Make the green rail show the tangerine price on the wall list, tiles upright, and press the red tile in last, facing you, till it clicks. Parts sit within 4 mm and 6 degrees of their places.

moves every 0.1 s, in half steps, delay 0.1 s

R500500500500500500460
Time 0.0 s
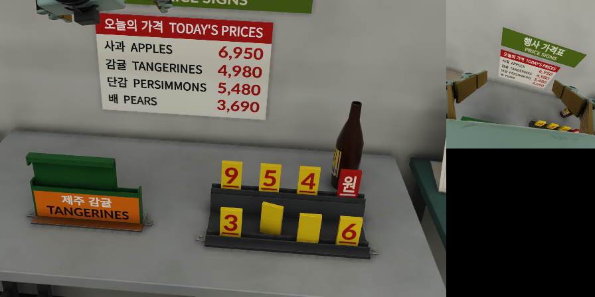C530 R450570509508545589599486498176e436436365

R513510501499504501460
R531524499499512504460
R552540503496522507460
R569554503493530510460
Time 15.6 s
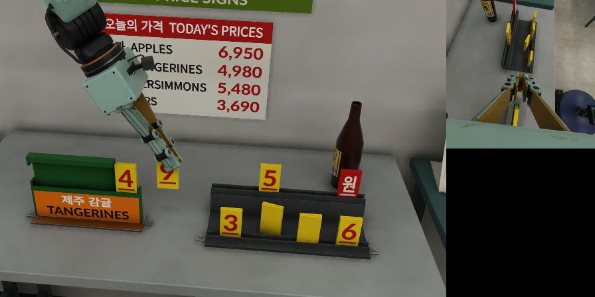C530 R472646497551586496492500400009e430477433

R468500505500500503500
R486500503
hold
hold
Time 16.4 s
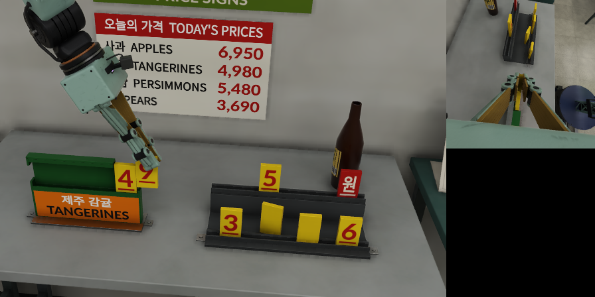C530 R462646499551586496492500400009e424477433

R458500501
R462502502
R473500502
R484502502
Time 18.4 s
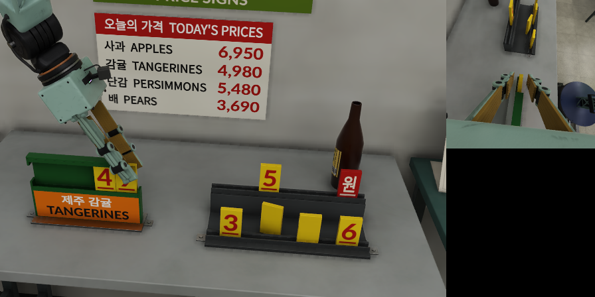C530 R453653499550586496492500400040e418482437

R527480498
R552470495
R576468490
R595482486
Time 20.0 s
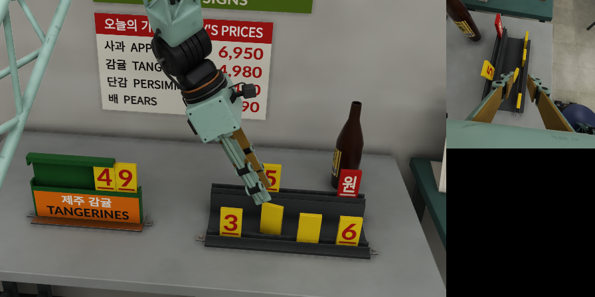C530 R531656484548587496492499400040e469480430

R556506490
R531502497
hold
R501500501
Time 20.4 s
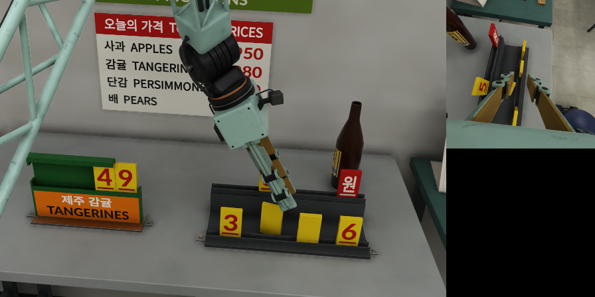C530 R537656483549587496492500400040e474482429

hold
R500500500
R507506498
R521518498
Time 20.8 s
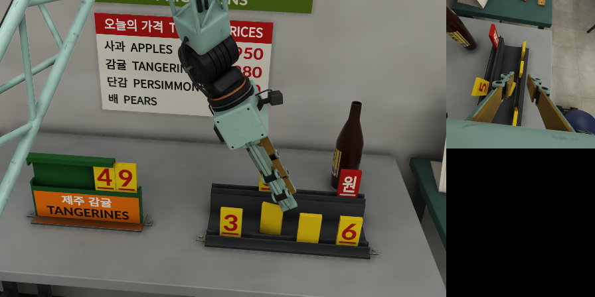C530 R538657483549587496492500400040e474482430

R535530498
R540536496
R540538496
R534536497
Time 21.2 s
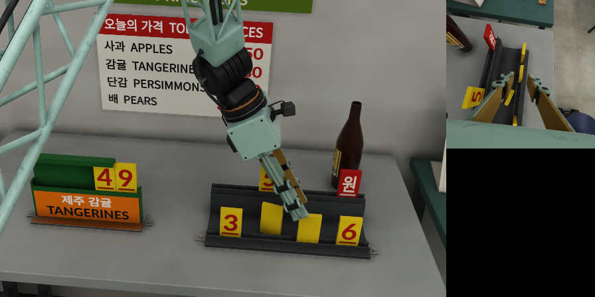C530 R546665483549587496492499400040e481488433

R528532497
R523526500
R514520500
hold
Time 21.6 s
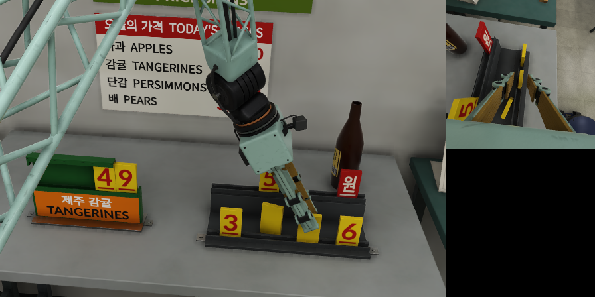C530 R551670482549587496492500400040e486493435

hold
hold
hold
R500500500500500500460
hold
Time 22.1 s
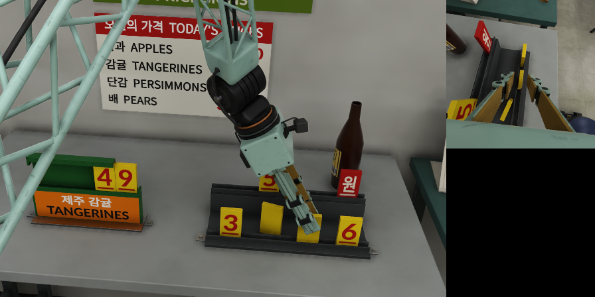C530 R551670482549587496492500400040e486493435

hold
hold
hold
hold
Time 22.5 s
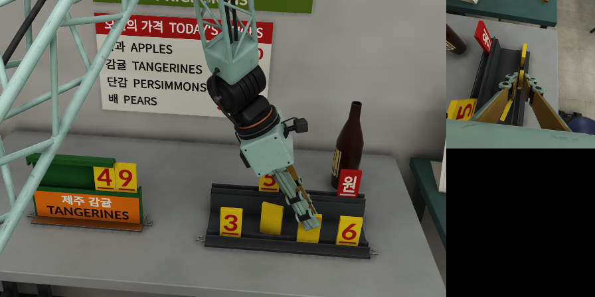C530 R551670482549587496492500400009e486493435

hold
hold
R500486500
R500464500
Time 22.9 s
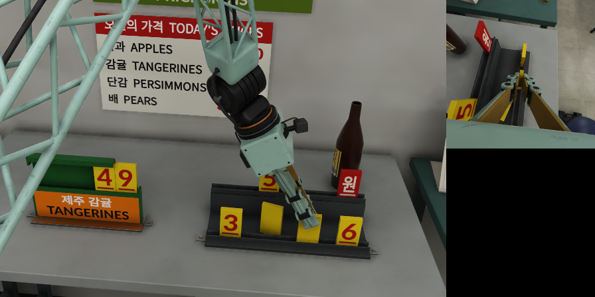C530 R551669482550587496492500400009e485492434

R500438500500498500500
R500420500500490503500
R492414500499482504500
R480422503499474504500
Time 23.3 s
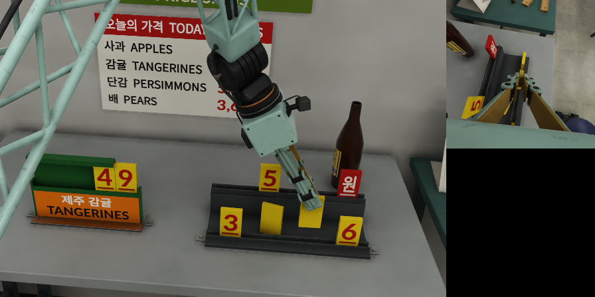C530 R550653482548587500500500400009e482480425

R470442508499468504500
R468464508500464503500
R466480506501462504500
R465490508501460504500
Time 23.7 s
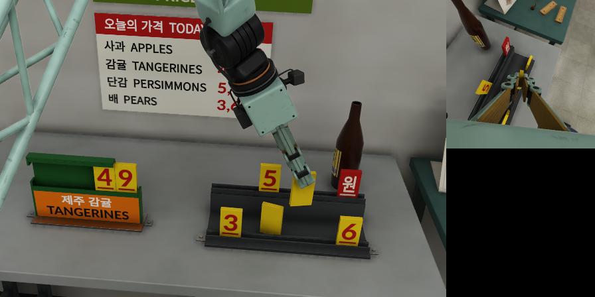C530 R542644484545588514530500405009e478470415

R463492506500460506500
R462498508499460504500
R462502508499462504500
R462502508499462504500
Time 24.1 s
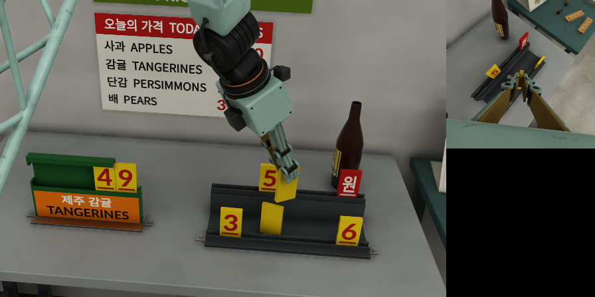C530 R534643486537589525557500418009e477466411

R461500506497462506500
R461502506499460507500
R461504506497460506500
R463502506499460504500
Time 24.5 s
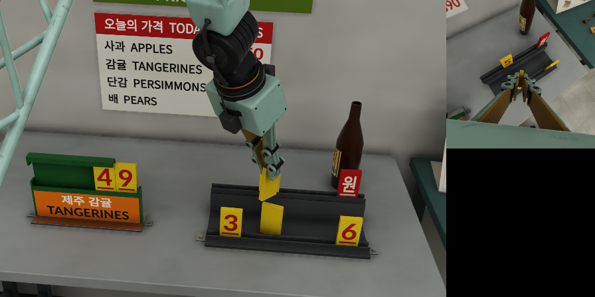C530 R525643488526591533578500438009e477464408

R462502505499462504500
R462500508500462506500
R461504506500460506500
R462504505500460506500
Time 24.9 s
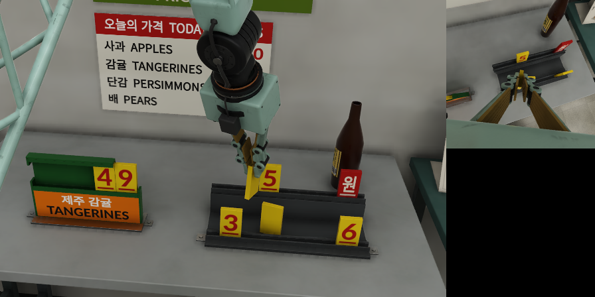C530 R517644488515592537591501460009e478463406

R466496515501460504500
R455516495497460506500
R465496513501464504500
R466500512504460501500
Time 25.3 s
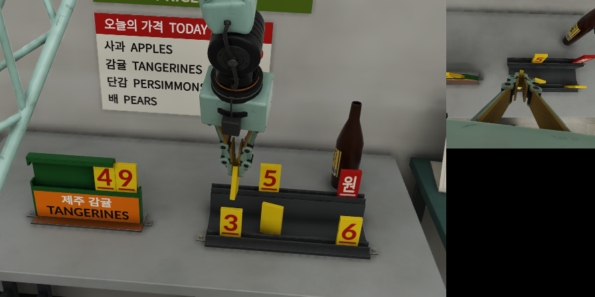C530 R510644491503592540599503488009e479463405

R462502505501460504500
R463502509501460504500
R463504509501462504500
R462502508501462504500
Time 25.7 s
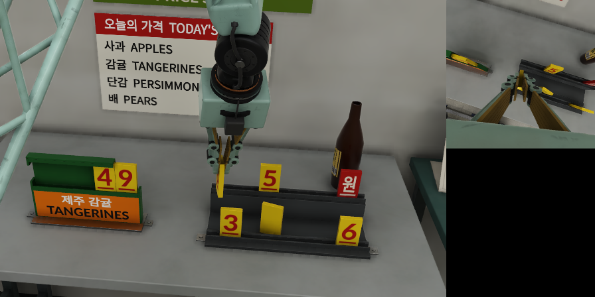C530 R501644492489591539598504518009e481465407

R462502508503460503500
R462502508503460503500
R462504508504462504500
R462502508504462504500
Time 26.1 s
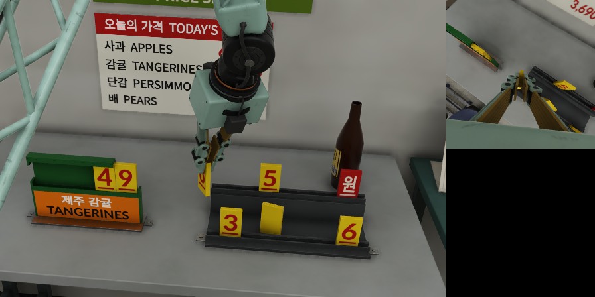C530 R493645494477590536589505546009e482467409

R462502508503460503500
R462504508501460504500
R463504509503462503500
R463504506504462504500
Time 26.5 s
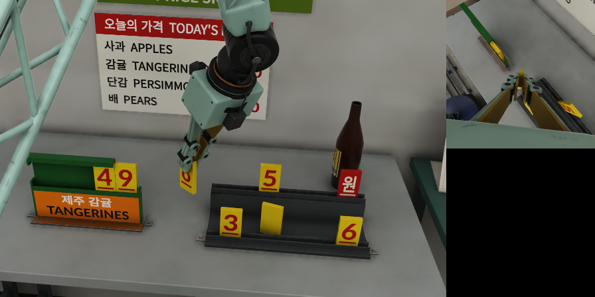C530 R485645495466590529571505570009e483471414

R461502506504462504500
R462504508503462503500
R462504508503464503500
R463502506503468503500
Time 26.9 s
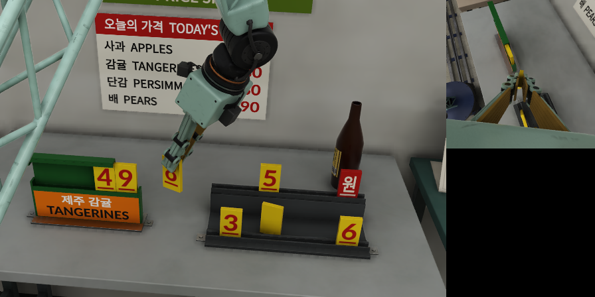C530 R476646497458588520548504587009e482475419

R463502506503476503500
R465504508501484501500
R472504506500490500500
R486502503
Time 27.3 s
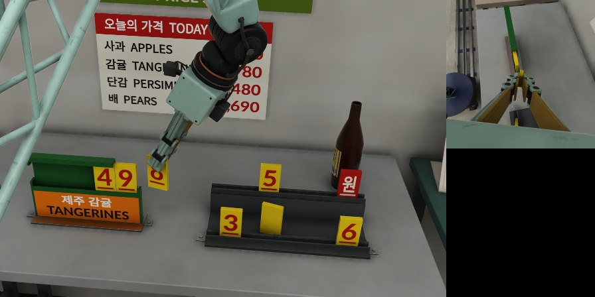C530 R469647498455588514536503593009e479477423

R494500500501498501500
hold
hold
R497498500501486501500
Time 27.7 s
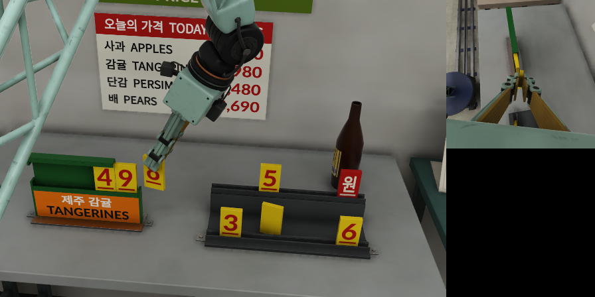C530 R468647498454588514534503594009e479477423

R492498500501472501500
R484500502501468501500
R479502502501468501500
R468502502503476503500
